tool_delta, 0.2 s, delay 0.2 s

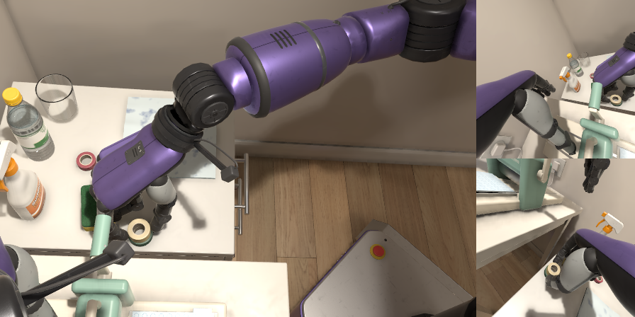R -106 926 335, 6 98 -20, -94 -1 -34, 24, tips 26 49 217, 26 119 219, 11 79 110, -17 75 98, -39 73 89. L -251 692 169, 0 100 0, 71 0 -71, 168, tips 26 18 216, 37 -182 218, 7 -183 219, -22 -184 213, -49 -181 180. Camera 967, 9 87 48, 99 -10 0

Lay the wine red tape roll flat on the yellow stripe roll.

R500500500500500500515t500488500i500507500m500499510r500498506l501498505 L500500500500500500500
